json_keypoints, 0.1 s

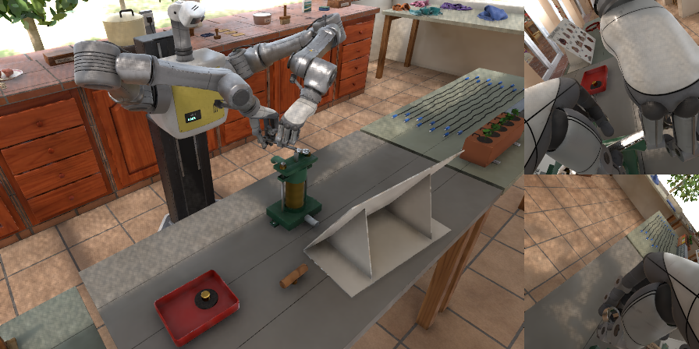R 515 -1 202, 17 4 -99, -20 98 0, 7, tips 16 38 135, 26 61 135, 7 61 135, -11 44 71. L 586 14 220, -17 -8 -98, -27 96 -3, 9, tips 17 -33 123, 18 -70 124, 7 -47 80, -11 -43 71. Base. Camera 1269 -652 765, -63 53 -57, 65 76 -3
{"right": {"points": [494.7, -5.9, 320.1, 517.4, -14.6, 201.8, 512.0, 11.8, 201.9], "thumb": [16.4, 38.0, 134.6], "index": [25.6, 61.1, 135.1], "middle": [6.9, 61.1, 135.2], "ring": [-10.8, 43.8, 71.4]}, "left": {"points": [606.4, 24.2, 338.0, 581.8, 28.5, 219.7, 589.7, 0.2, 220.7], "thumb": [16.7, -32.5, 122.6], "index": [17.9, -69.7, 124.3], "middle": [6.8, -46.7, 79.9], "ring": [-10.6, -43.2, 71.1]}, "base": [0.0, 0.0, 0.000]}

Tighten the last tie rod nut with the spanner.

{"right": {"points": [493.5, -2.5, 320.5, 515.8, -8.0, 202.3, 511.7, 11.5, 202.3], "thumb": [19.2, 52.6, 130.1], "index": [25.4, 60.7, 135.6], "middle": [6.9, 61.0, 135.3]}, "left": {"points": [606.4, 24.8, 338.2, 581.9, 29.1, 219.9, 589.8, 0.8, 220.9], "thumb": [16.5, -32.5, 122.6], "index": [17.9, -69.3, 124.1], "middle": [6.7, -46.9, 80.2], "ring": [-10.6, -43.2, 71.2]}, "base": [0.0, -0.1, 0.000]}
